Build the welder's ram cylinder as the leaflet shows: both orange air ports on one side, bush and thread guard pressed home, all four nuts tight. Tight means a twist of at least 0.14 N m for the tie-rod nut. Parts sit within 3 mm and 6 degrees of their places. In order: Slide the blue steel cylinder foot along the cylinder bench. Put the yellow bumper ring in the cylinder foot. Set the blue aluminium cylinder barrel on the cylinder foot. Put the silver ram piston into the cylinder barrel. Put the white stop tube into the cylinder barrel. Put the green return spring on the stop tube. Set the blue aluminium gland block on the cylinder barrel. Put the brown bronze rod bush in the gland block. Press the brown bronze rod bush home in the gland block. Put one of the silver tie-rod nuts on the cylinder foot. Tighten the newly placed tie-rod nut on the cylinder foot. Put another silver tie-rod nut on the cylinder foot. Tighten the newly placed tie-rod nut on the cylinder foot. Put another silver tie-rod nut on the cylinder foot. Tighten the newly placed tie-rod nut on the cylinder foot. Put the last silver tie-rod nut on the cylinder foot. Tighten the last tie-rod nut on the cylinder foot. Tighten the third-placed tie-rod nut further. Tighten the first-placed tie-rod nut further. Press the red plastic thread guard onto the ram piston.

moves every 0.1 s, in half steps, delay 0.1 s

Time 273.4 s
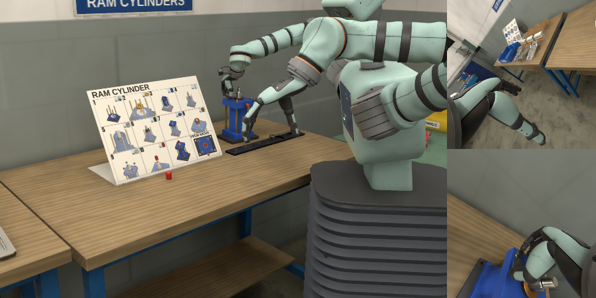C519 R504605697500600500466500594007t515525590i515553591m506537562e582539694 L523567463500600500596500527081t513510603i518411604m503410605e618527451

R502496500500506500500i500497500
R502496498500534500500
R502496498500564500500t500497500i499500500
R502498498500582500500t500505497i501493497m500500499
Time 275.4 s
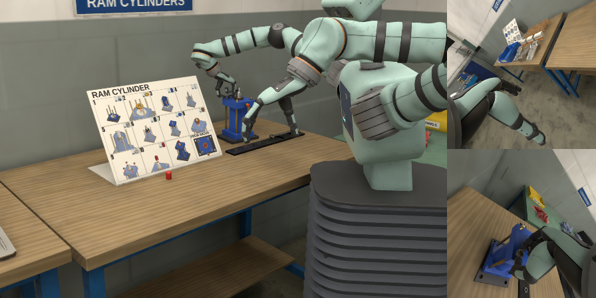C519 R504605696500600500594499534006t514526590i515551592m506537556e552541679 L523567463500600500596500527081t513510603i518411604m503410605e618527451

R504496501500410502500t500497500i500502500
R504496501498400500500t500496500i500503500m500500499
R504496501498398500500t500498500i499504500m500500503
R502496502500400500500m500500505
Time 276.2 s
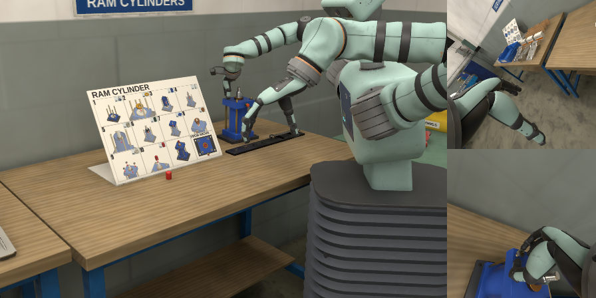C519 R504605697500600500470500595012t514522590i514556592m506537561e580539693 L523567463500600500596500527081t513510603i518411604m503410605e618527451

R502498502498408502500
R502498502498422502500
R501496504500454502500
R500496502
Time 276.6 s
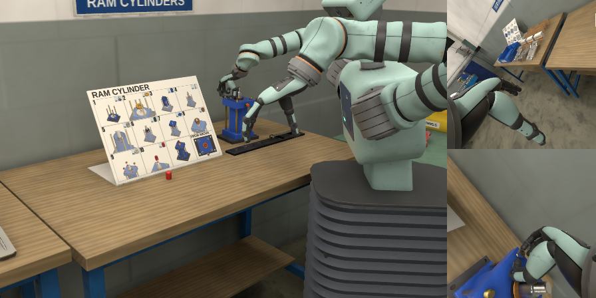C519 R504604697500600501423499564012t514522590i514556592m506537562e593543697 L523567463500600500596500527081t513510603i518411604m503410605e618527451

R502498502498498500500
hold
Rt500501501
hold
hold
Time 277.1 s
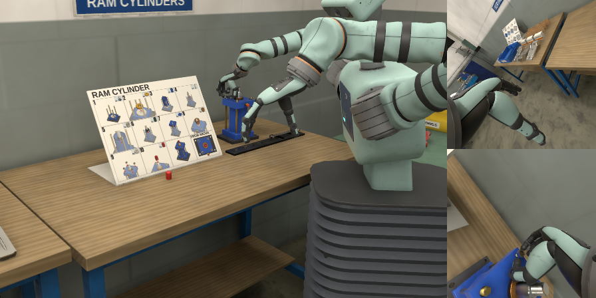C519 R504605697500600500423500564011t515522591i514556592m506537562e594543697 L523567463500600500596500527081t513510603i518411604m503410605e618527451

hold
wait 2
R504498501500530500500
R504498499500560500500
R502498498500570500500e444478485
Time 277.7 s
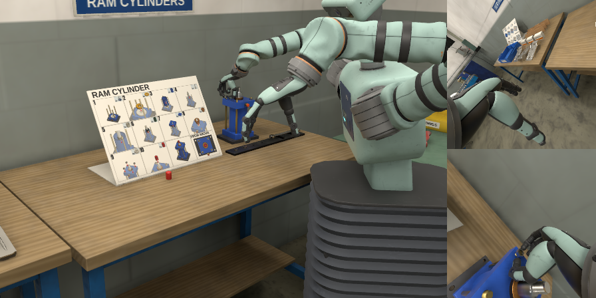C519 R504605697500600499439500579011t514523591i514556592m506537562e590542696 L523567463500600500596500527081t513510603i518411604m503410605e618527451

R500498498502566500500
R502496498502542500500
hold
hold
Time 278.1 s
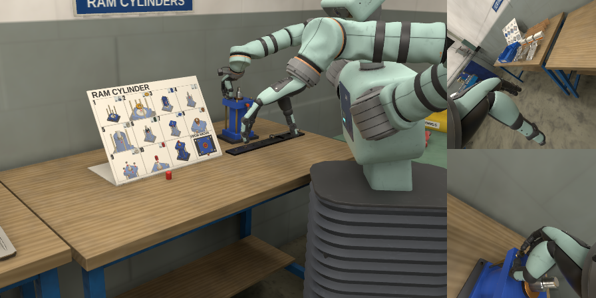C519 R504605697500600500467500594011t514523591i514556592m506537562e582539694 L523567463500600500596500527081t513510603i518411604m503410605e618527451

hold
Rt500502500i500497500
Rt501504500i501495500
R500496500500502500500i501495500
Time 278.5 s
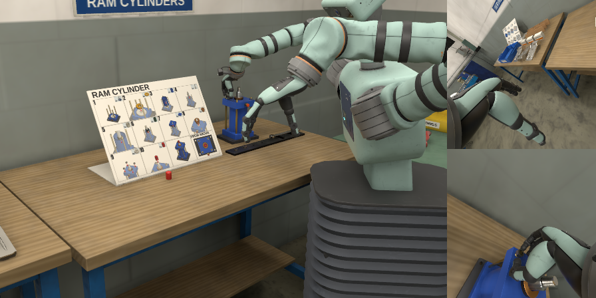C519 R504605697500600500467500594008t514524591i515554592m506537562e582539694 L523567463500600500596500527081t513510603i518411604m503410605e618527451

R502496500500508500500t500503500i500496500
R502498500500534500500i500498500
R502498498500562500500t500500499i500498499
R502498498500580500500t501506496i502492496m500500499
